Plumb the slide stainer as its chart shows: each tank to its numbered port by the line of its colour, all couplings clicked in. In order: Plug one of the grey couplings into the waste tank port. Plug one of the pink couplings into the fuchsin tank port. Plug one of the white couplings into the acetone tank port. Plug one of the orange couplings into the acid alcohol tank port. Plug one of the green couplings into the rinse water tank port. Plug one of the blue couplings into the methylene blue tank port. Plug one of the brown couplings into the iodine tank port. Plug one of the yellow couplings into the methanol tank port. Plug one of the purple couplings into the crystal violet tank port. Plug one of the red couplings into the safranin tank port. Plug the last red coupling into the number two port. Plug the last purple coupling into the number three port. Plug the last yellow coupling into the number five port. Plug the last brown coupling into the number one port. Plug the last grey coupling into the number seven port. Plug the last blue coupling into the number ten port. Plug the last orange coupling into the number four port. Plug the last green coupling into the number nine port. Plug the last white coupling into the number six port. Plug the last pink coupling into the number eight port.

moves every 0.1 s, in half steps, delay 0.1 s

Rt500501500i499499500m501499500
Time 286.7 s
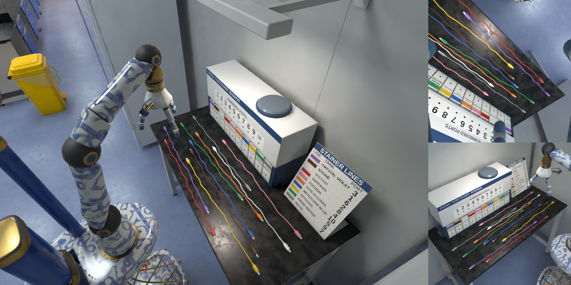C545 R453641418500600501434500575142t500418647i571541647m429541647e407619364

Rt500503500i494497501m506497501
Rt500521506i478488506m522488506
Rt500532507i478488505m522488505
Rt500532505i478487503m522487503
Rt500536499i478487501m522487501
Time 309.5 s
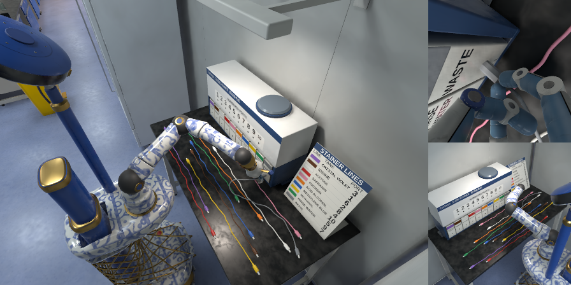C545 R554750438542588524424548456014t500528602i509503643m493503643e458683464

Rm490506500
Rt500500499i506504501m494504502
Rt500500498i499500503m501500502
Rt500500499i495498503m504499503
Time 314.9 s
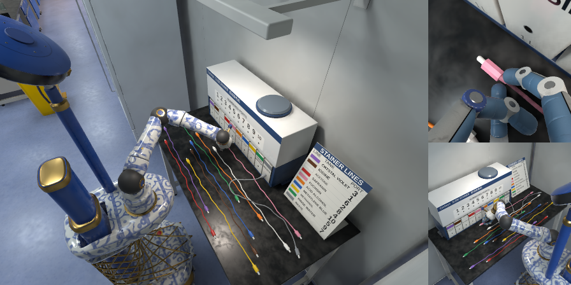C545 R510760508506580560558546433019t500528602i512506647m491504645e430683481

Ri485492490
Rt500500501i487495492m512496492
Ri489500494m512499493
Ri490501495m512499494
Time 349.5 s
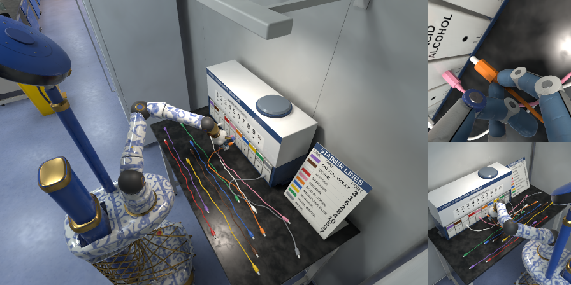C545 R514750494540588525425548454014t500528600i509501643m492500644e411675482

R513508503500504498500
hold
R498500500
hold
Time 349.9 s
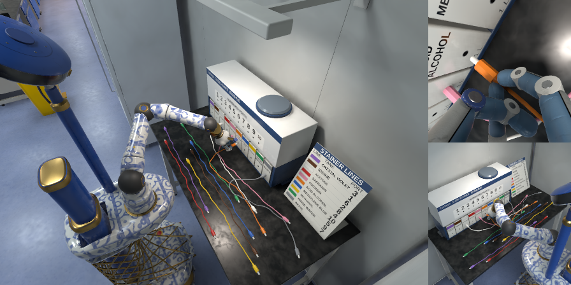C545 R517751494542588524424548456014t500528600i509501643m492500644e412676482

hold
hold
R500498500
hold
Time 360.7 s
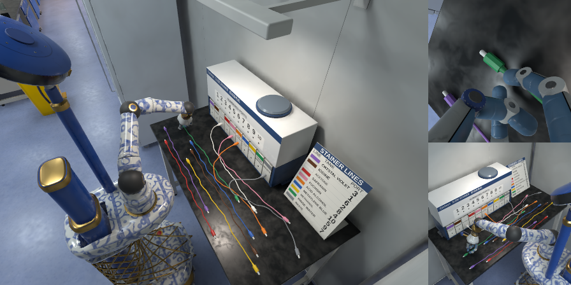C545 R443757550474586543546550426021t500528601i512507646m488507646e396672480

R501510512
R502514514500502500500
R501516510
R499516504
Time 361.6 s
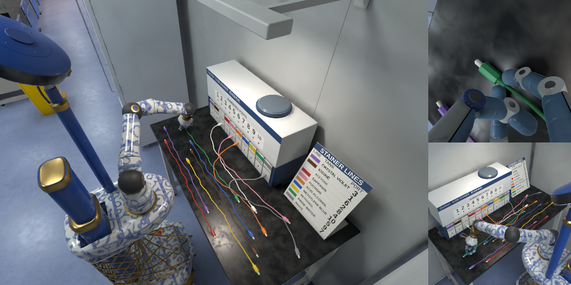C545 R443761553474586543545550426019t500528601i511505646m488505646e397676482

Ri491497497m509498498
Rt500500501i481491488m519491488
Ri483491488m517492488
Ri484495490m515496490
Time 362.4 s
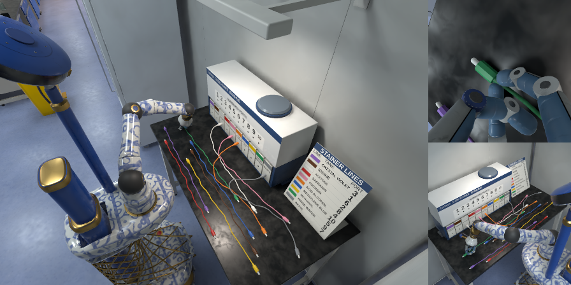C545 R443761553474587543545550426014t500528602i508501644m491501644e397676482

Ri486499493
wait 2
R503482497500504500500
R506462492500508500500
R517450477500514500500e487470483
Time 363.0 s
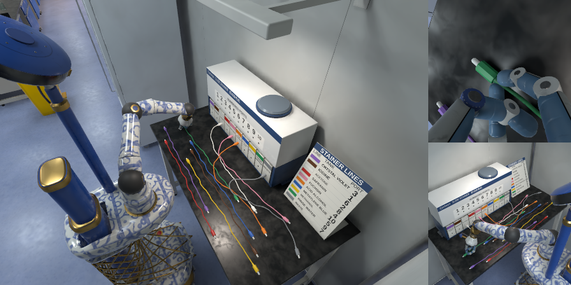C545 R443760553475587543544550426014t500528600i508501644m491501644e397675482

R531448461498522500500e486466479
R547456441498528500500e492462475
R560470427500532500500e498464476
R566484419500534500500e505470480
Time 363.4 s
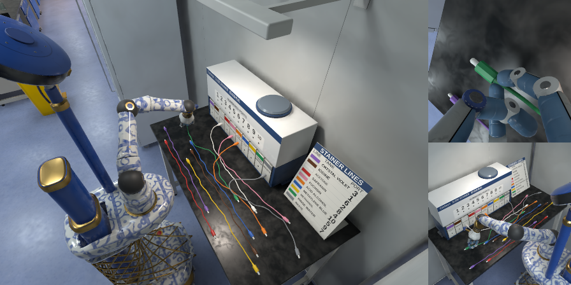C545 R450749545482587547532550419014t500528600i508501644m491501644e394667477

R568494417498534500500e511478485
R568498417498532500500e515484488
R570498418500532500500e518486491
R570498416500532500500e521488493
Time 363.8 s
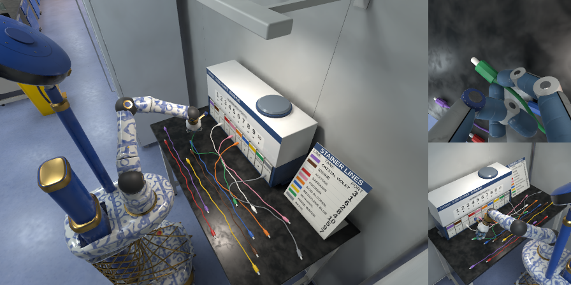C545 R465747527494586550510550414014t500528600i508501644m491501644e397662473

R566500417498532500500e523492494
R568500419498532499500e526494496
R568498419498532499500e528496497
R568498419498534500500e532498498
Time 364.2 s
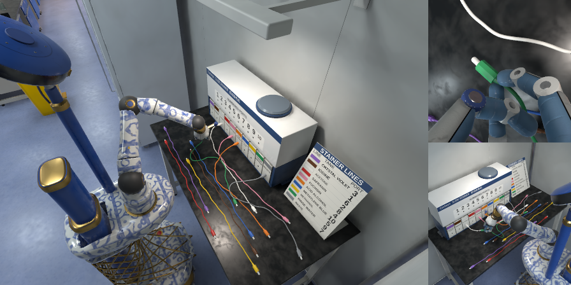C545 R481747509507586550488551415014t500528600i508501644m491501644e402659472

R568498419498534500500e535502499
R566498419500532500500e537504501
R566498419500532500500
R568498419498532499500
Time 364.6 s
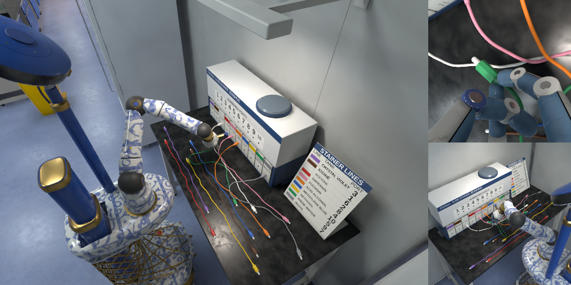C545 R496746491518586547467550420014t500528600i508501644m491501644e410659471

R568500419498532499500
R568498419500534500500e549512500
R568498419500534500500e549516500
R569500421498532499500e553518497
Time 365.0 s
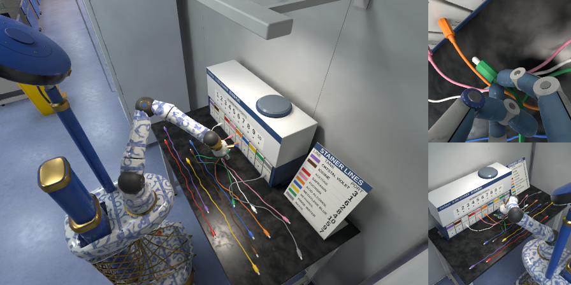C545 R512746472529587541448550431014t500528600i508501644m491501644e422661470

R569500423498532499500e554518494
R567502429500532498500e554522493
R565508440500530498500e550526494
R560512458500526498500e545528497
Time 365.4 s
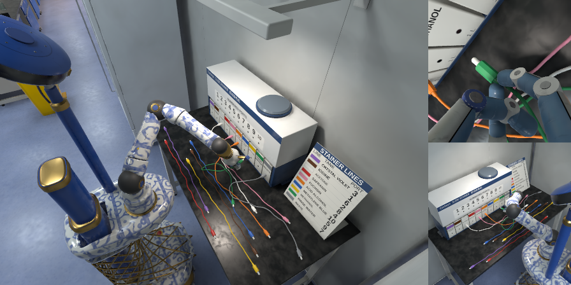C545 R527746455538587532433550445014t500528600i508501644m491501644e434665469

R554516476500522498500e537528501
R541516492500516498500e526526504
R527516501500510498500
R513508503
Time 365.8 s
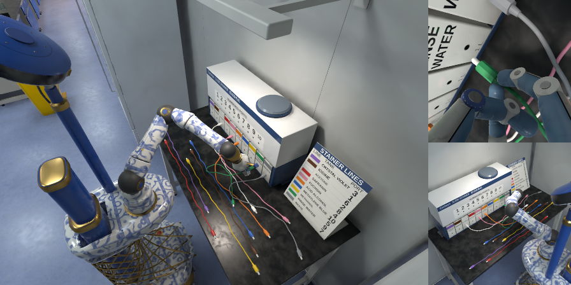C545 R539750449543587525425550457014t500528600i508501644m491501644e443671469

R504502501
R500500502
hold
hold
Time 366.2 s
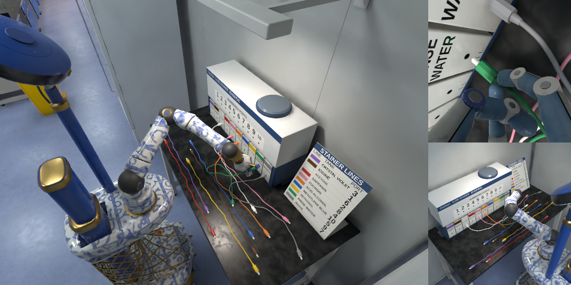C545 R541751449544587524424550459014t500528600i508501644m491501644e444672469

hold
R502498501
R505496505
R506498507
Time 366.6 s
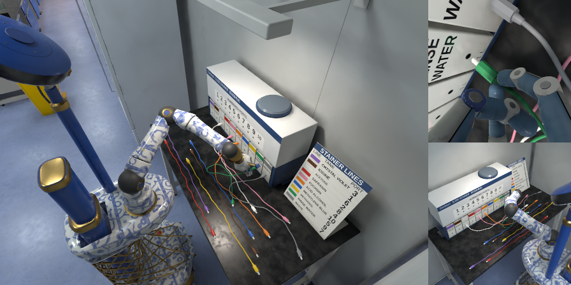C545 R542751449544587524424550458014t500528600i508501644m491501644e444672469

R507500504
R507500504
R507498504
R507496504
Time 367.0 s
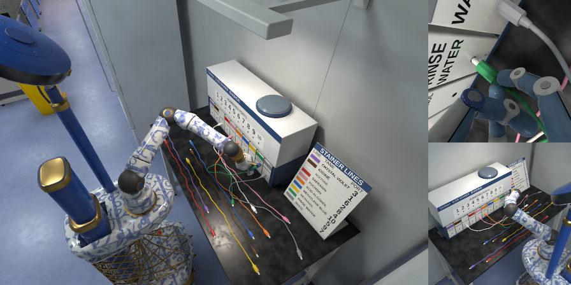C545 R543751451544587524424550458014t500528600i508501644m491501644e445673469

R507498504
R512498505
R514496507500500500500
hold
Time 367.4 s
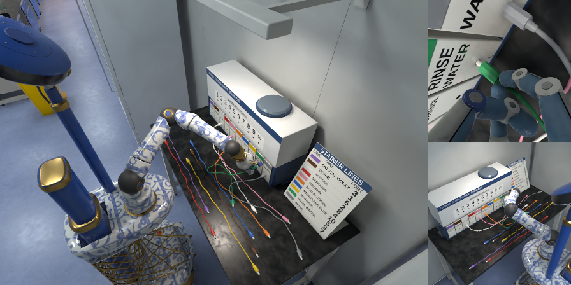C545 R545750451544587524424550458015t500528600i508504645m492504645e445673469

hold
hold
R508502506
R512502507
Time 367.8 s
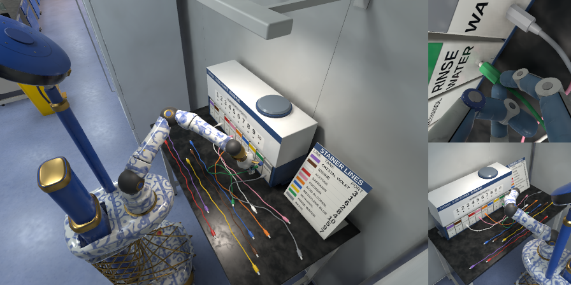C545 R545750452544587524424550458015t500528600i509505645m492505645e446674469

R515500509
R517496510
R519494512
R522494513
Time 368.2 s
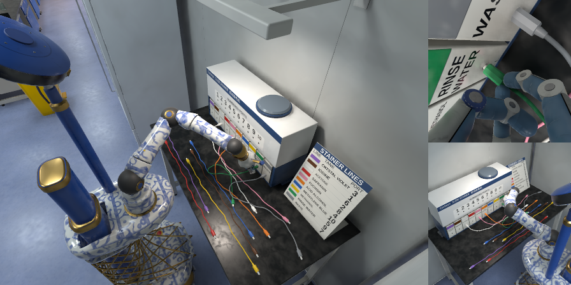C545 R547749452543587523424549458019t500528600i509509646m492510645e447674468

hold
hold
R502506501
R493510498t500500501
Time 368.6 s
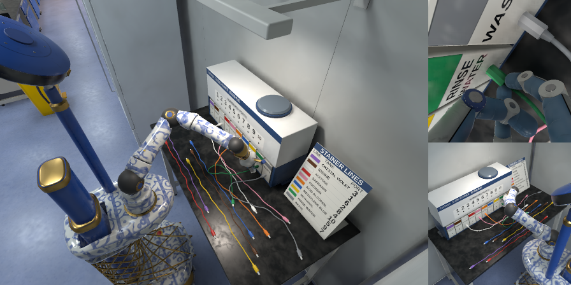C545 R548749453543587523424549458020t500528600i509510646m492510646e447674468

R491512496i485491491
R491508496t500500502i486495492m514496493
R495504497
R498502499
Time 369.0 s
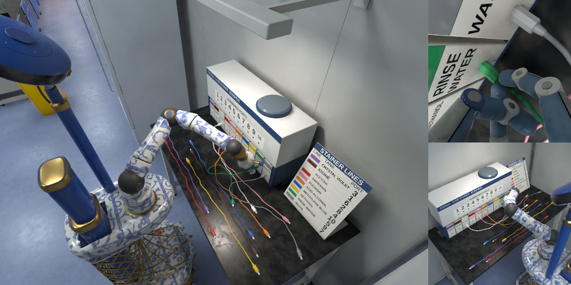C545 R546751452544587524424550458014t500528602i509503645m492503644e446674469

hold
hold
Rt500500498i505503500m495503500
Ri509505499m491505499
Rt500500499
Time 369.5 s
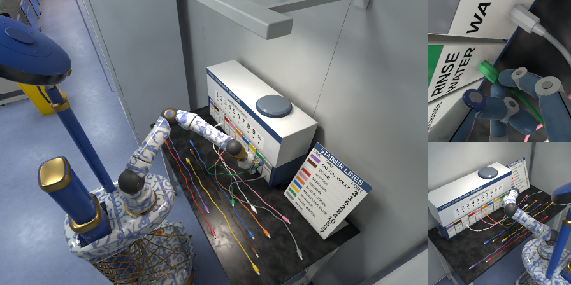C545 R546751452544587524424550458015t500528602i510503645m491503644e446674469

Ri506504500m494504500
Rt500500501i499501502m500501502
Ri496499502m503500502
Rt500500501i495499502m504499502
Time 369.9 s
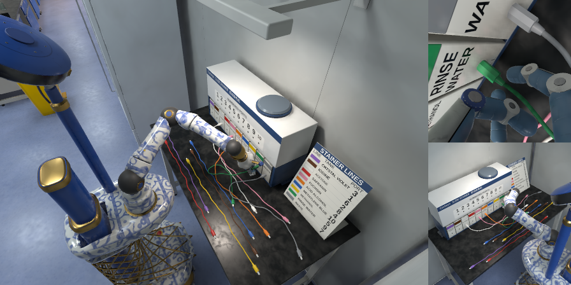C545 R546751452544587524424550458027t500528601i517508645m484508645e446674469

Rt500500501
Rm502499501
hold
Ri499500500
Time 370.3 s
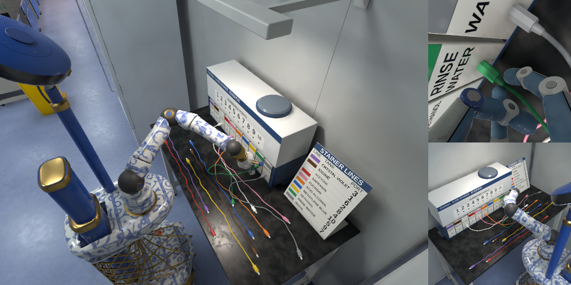C545 R546751452544587524424550458022t500528602i513507647m488507647e446674469

hold
R498498499
R489486497500494500500e494496501
R477472498500488500500e485482498
R461468508500482502500
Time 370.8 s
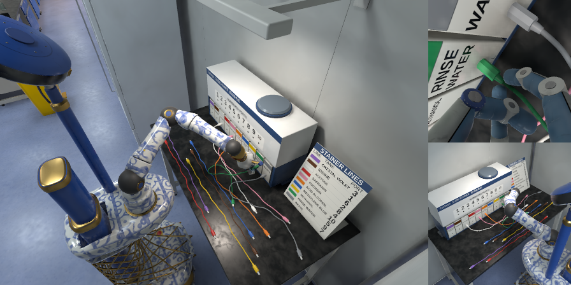C545 R545750452544587525425550457021t500528602i512507647m488507647e445673469

R447470518500474502500
R437480528500468500500
R431492538500464500500t500500499
R429498547499462502500e459476502
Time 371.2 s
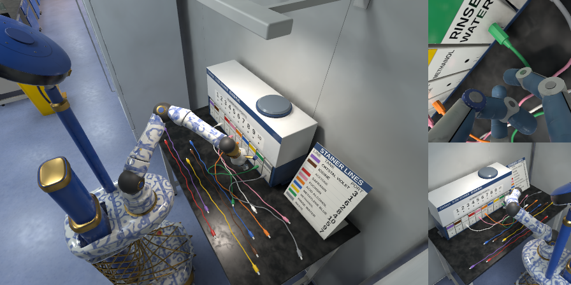C545 R534744456539586532434550444021t500528603i512507647m488507647e438665467

R428502551499462502500e460482504
R428506551500462502500e461482502
R428504549500460502500t500500501e465482499
R430504549500460502500
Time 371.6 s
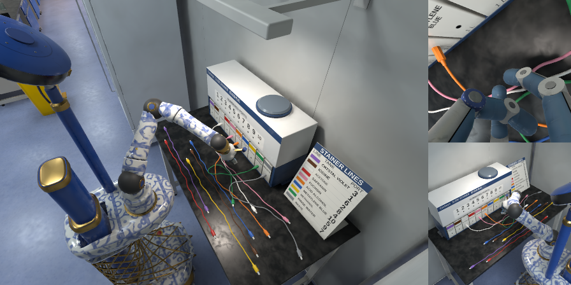C545 R517744467528587541453550427021t500528602i512507647m488507647e428660468

R430504551500462502500
R430504551500462500500
R430504551500462500500e465490501
R430504549500462502500t500500499e468494502
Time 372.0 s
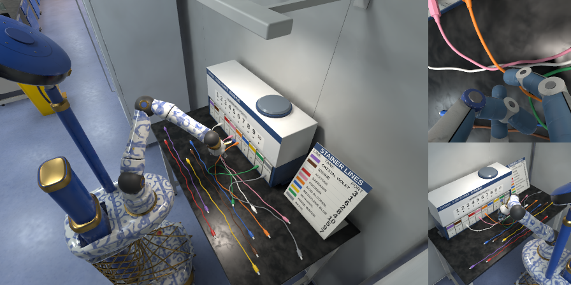C545 R501745478515587548476550417021t500528603i512507647m488507647e420656467

R430504551500462502500
R430504551500462502500
R430504551500462502500
R430504551500462502500e471498501
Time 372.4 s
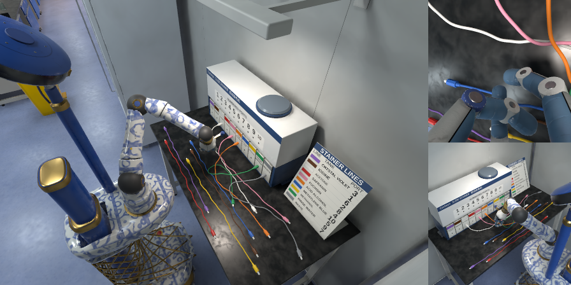C545 R485746489500587550501550413021t500528602i512507647m488507647e412654466

R430506549500462500500t500500501e472502505
R438512547500464500500e479504507
R445518543500468502500e486510510
R456528536500472502500
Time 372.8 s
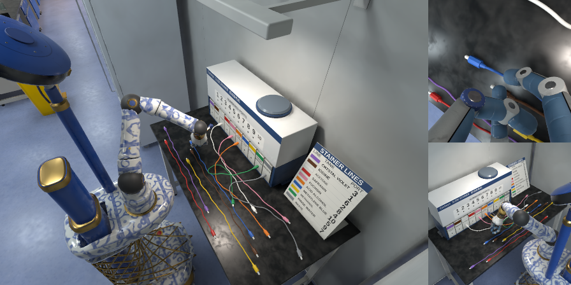C545 R470747500486587548525550417021t500528602i512507647m488507647e406654467

R466534529500478500500
R480534519500484500500t500500499
R489528513500490502500
R495516505
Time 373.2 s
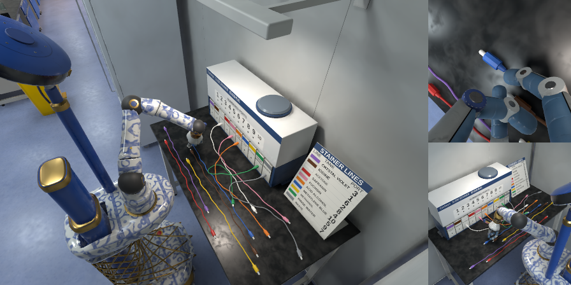C545 R461754506478587544539549422021t500528602i512507647m488507647e406658470

hold
R501498498502500500500
R502498500t500500501
hold
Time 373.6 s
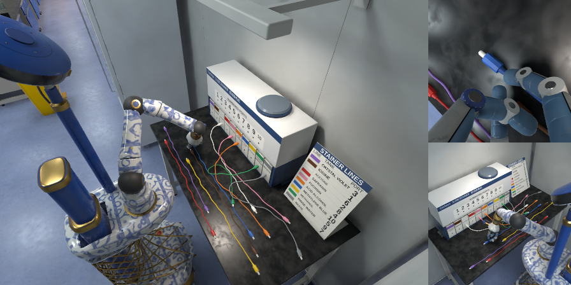C545 R461756507476586544540550423021t500528602i512507647m488507647e407659471

R500500502
R500504506
R499508513500502498500
R499514513t500500499
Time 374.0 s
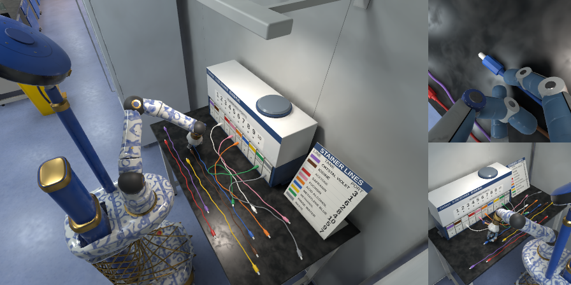C545 R461757508477586544540550423021t500528603i512507647m488507647e407659472

R498518509
R499516504
R500512502
hold
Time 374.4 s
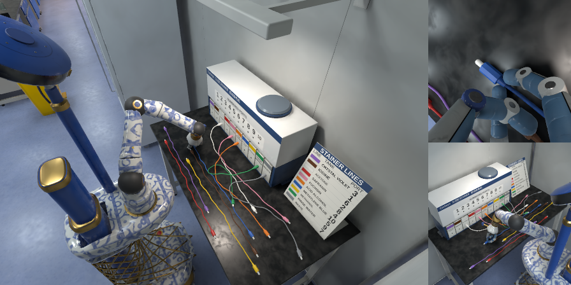C545 R461760510477587544540550423020t500528602i511506646m488506646e407661473

Rt500500501m500503501
Ri502503502m500505501
Ri502504503m500507502
Ri491497497m509500498
Rt500500499i482491488m518493489
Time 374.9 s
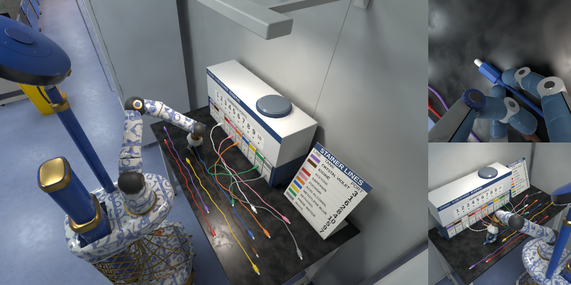C545 R461761510478587545540550423019t500528603i511506646m489505646e407662473

Rt500500498m516493489
R498502500i484495490m514496491
Ri485499492m513500493
Rt500500501
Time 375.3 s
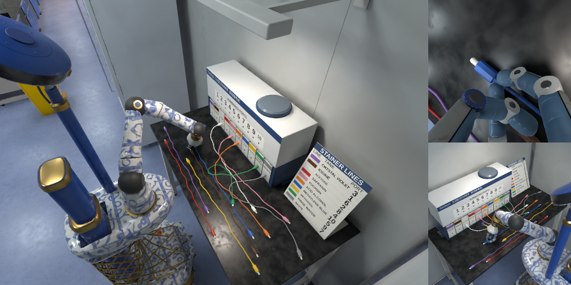C545 R461761510477587544540550423014t500528601i509500644m492501644e407662474

hold
Rm514499493
Rt500500501
hold
hold
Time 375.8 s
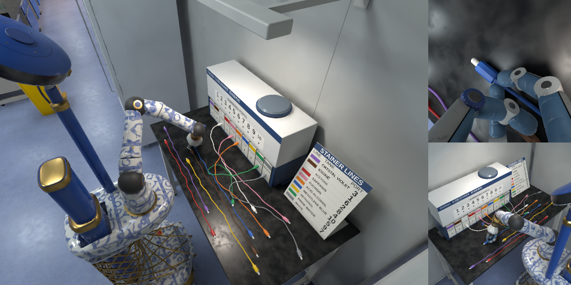C545 R461761510477587544540550423014t500528602i508501644m491501644e407662474

hold
R502482500500504500500e491494496
R503464497500508500500e487484489
R511452493500514500500e486474479
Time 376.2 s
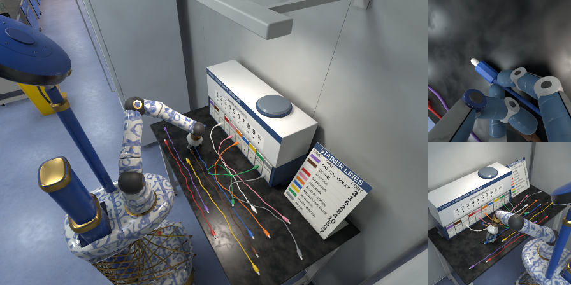C545 R461760510478587545539550423014t500529603i508501644m491501644e406661473

R519448487500522500500e487472474
R530454480500528502500e491478480
R537468476500532502500
R545484472498534500500
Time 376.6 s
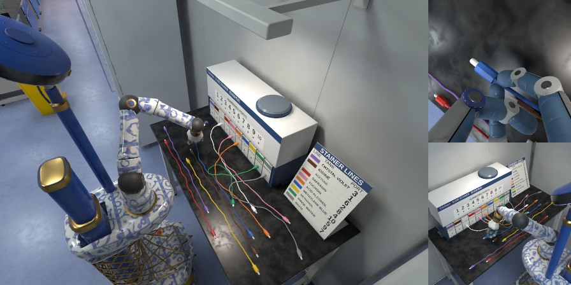C545 R465749507485586548526550418014t500529602i508501644m491501644e403656468

R548494469498536499500
R548498469500536500500
R546498472500534500500
R548498471500534498500
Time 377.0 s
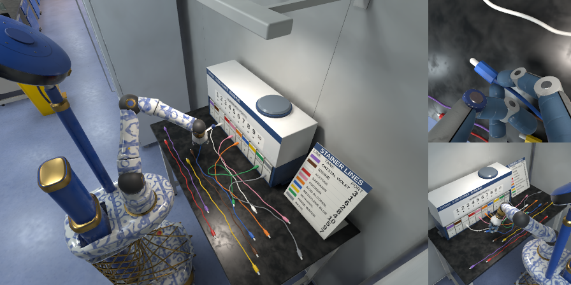C545 R476747501498587550503550413014t500528603i508501644m491501644e405655467

R548498469500536498500e504510509
R546498470500536500500
R546498472500536500500
R546498472498536500500
